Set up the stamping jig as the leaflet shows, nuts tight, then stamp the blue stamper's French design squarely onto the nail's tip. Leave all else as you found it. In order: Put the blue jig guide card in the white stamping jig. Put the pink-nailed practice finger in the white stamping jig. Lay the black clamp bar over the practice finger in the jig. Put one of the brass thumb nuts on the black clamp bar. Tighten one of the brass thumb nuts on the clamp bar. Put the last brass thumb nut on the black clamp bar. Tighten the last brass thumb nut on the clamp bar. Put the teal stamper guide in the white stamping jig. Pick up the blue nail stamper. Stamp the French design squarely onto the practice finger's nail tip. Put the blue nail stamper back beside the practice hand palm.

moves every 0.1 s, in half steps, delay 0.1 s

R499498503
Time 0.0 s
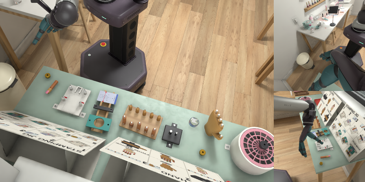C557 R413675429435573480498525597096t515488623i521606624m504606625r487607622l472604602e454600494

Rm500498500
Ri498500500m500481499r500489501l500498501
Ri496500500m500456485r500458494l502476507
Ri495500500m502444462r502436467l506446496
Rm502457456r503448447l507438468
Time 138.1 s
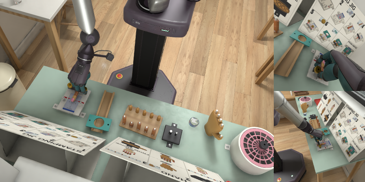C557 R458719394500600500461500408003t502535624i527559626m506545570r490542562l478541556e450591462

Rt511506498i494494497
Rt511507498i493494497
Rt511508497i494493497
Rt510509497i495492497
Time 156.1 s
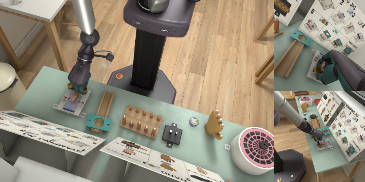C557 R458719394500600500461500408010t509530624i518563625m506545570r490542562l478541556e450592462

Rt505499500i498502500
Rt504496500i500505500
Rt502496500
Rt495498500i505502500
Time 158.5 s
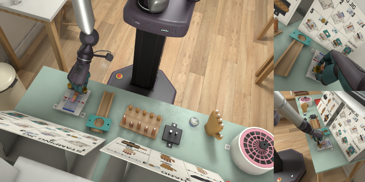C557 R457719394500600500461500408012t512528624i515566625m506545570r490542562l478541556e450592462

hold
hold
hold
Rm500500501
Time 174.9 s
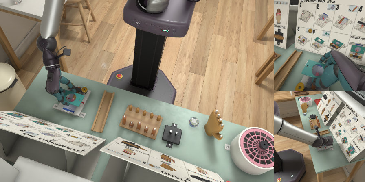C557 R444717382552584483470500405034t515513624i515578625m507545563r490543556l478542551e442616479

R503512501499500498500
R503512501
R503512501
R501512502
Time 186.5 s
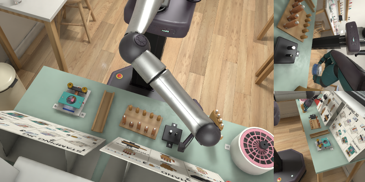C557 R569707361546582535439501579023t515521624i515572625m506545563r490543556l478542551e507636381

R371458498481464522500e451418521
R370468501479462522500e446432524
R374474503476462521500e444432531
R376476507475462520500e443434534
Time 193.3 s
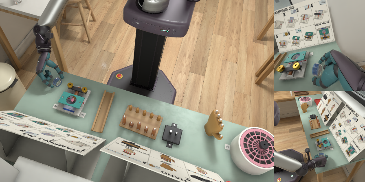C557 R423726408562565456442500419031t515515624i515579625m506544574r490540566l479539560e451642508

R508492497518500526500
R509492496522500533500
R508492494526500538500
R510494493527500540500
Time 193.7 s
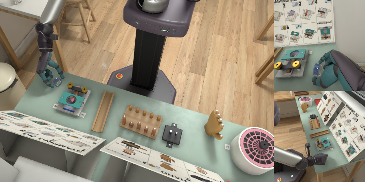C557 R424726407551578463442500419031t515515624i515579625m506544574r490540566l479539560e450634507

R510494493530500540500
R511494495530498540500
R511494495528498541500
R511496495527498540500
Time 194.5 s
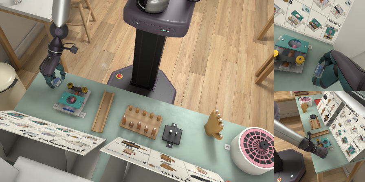C557 R425726406510599492442499418031t515515624i515579625m506544574r490540566l479539560e447605487

R511496495530500540500
R511498495530500540500
R511498495530500540500
R508498494528500541500
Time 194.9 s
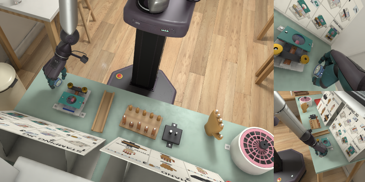C557 R426725406488599508442500418031t515515624i515579625m506544574r490540566l479539560e449593462

R508500494528498541500
R511502495530498540500
R511502495530500540500
R512504497530500540500
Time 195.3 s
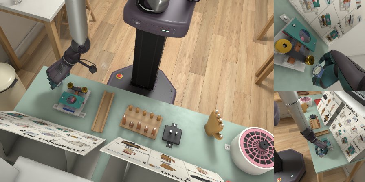C557 R426725405466591523443499418031t515515624i515579625m506544574r490540566l479539560e455591439

R512504497530500540500
R511504498527500537500
R508504497521500531500e528538428
R506504498516500523500e520532450
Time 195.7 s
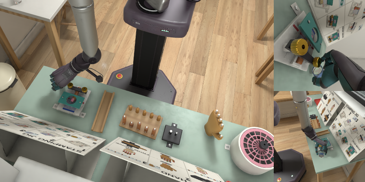C557 R427725405447577536443500418031t515515624i515579625m506544574r490540566l479539560e462595421

R504502499511500517500
hold
R503500501503500505500
hold
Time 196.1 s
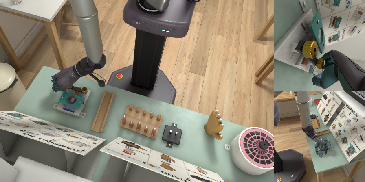C557 R427726405441570541443500418031t515515624i515579625m506544574r490540566l479539560e465600414

hold
hold
hold
R498498501
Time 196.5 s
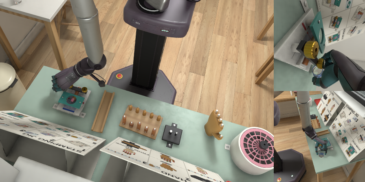C557 R428726405440569541443500418031t515515624i515579625m506544574r490540566l479539560e465600414

hold
hold
R501500502
hold
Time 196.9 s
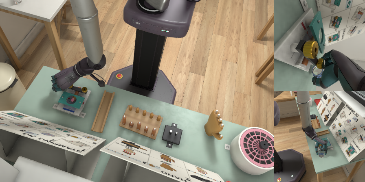C557 R427726405440569541443500418031t515515624i515579625m506544574r490540566l479539560e465600414

hold
hold
R501498502t500506500i500494500
Rt500512500i500488500
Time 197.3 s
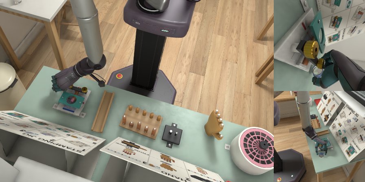C557 R427726405440569541443500418031t515515624i515578625m506544574r490540566l479539560e465600414

Ri500488500
Rt500501500i500498500
Rt501505499i501494499m500500499r500500499l500500498
Rt501510497i501489497m500500497r500500497l501500497
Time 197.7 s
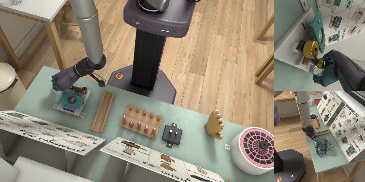C557 R427726405440569541443500418023t515520625i515573626m506544574r490540566l479539560e465600414

Rt501512497i501489497
Rt501514497i501486497m500500497r500500497l501501497
Rm500500497r500500497
Rm500500497l500500498
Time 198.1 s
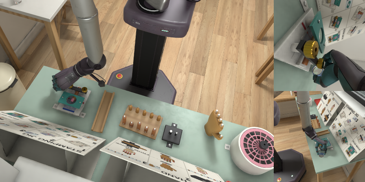C557 R427726405440569541443500418022t515521624i515572625m506544570r490540562l479540556e465600414

Rm500500497r500500497l500500498
hold
Rm500500497r500501497l500501498
hold
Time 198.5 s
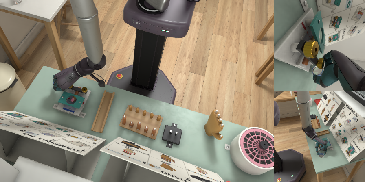C557 R427726405440569541443500418022t515521624i515571625m506544567r490540559l479540554e465600414

hold
Rm500501497r499501498l500501498
R499498503
hold
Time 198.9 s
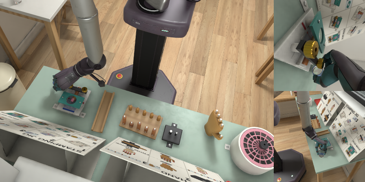C557 R427726405440569541443500418022t515521624i514571625m506544564r490542557l478541552e465600414

hold
R501494502
R501486502
R503476501
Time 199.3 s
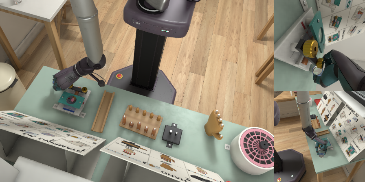C557 R427725405440569541443500418022t515521624i514571625m506545563r490542556l478542551e465600414

R503464501
R507444496498496497500
R509426489494494492500t500514497r500501500e520418540
R513424484488486482500
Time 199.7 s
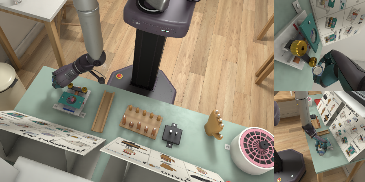C557 R428719404441570540444500417022t515521624i514571625m506545563r490542556l478542551e467594415

R516432482485480474500
R516448484483474468500
R516460484481472465500
R514468485481472462500
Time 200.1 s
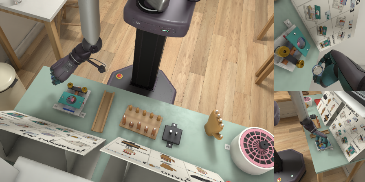C557 R430709400448581527454500411022t514521624i514572625m506545563r490542556l478542551e469580427

R513474484483472461500
R512478485486472461500
R512482485486472461500
R510486486487472460500
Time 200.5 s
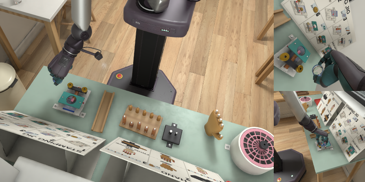C557 R433705397463592512469500405022t514521624i514572625m506545563r490542556l478542551e466573444

R509488484487472460500
R507490486489472459500
R506492484492472460500
R506492484494472458500
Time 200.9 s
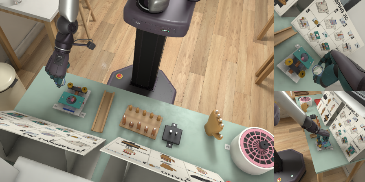C557 R436704394484599502484500401022t514521624i514572625m506545563r490542556l478542551e458578465

R505494482494472458500
R507494481496474459500e458596567
R507498481496474459500e464590536
R510500479499472460500e467584508
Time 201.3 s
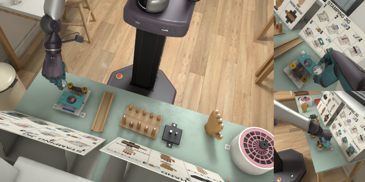C557 R438703390507600500500500400022t514521624i514572625m506545563r490542556l478542551e450593481

R510504479501472458500
R511506478502472457500
R511508478505472458500
R513512477506472459500
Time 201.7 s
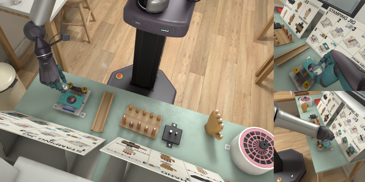C557 R440704387530595503515498401022t514521624i514572625m506545563r490542556l478542551e445606481

R513516477507472461500
R514522478509474463500
R513528479509478467500
R513534484509482477500
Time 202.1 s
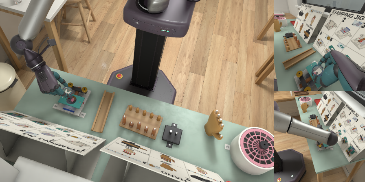C557 R442707383549586513530498405022t514521624i514572625m506545563r490542556l478542551e441619471

R511536488507488486500
R508528494
hold
hold
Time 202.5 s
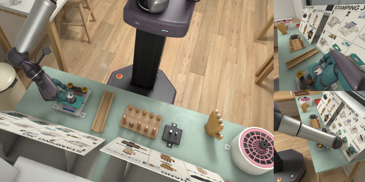C557 R444712382555581520536498407022t514521624i514572625m506545563r490542556l478542551e440627462

hold
hold
hold
R502502499499504498500
